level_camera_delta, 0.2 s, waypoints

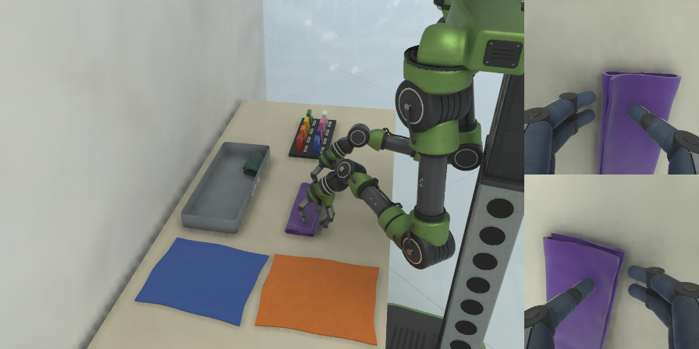R 189 1041 1476, -17 99 0, 99 17 -1, 36, tips 0 -27 145, 12 26 146, -12 26 146. L 131 1041 1276, -17 99 4, -95 -17 28, 35, tips 0 27 145, 12 -26 146, -12 -26 146. Base. Camera 1080, -2 55 83, 100 4 0

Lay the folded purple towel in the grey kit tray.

R493511500500508497500t500500500i500500500m500500500 L495511502500500498500t500500500i500500500m500500500 B500500500
